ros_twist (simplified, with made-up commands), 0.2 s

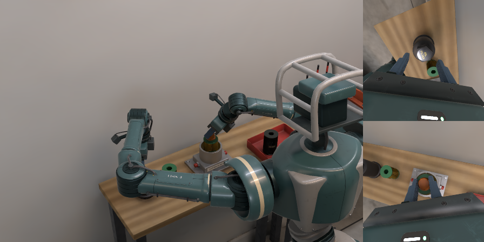R 534 80 157, 45 28 -85, 53 -85 0, 26. L 496 366 143, 1 0 -100, 91 -42 1, 70. Base. Camera -859 783 1404, 73 -31 -61, -41 -91 -3

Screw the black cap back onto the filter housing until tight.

right_twist: {linear: {x: 0.000, y: 0.001, z: -0.025}, angular: {x: 0.00, y: 0.00, z: 0.00}}
right_gripper: {position: 0.000}
left_twist: {linear: {x: 0.000, y: 0.000, z: 0.000}, angular: {x: 0.00, y: 0.00, z: 0.00}}
left_gripper: {position: 0.070}
cmd_vel: {linear: {x: 0.000, y: 0.000}, angular: {z: 0.00}}
